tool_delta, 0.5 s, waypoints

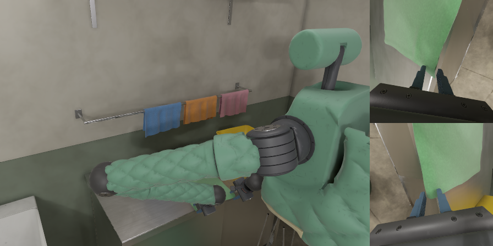R 289 941 1210, -33 79 52, -43 -61 66, 27. L 88 934 1094, -33 79 52, 43 62 -66, 28. Base. Camera 948, 1 40 92, 100 -3 0

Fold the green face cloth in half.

R500502497499500501473 L501498500500500500474 B500500500
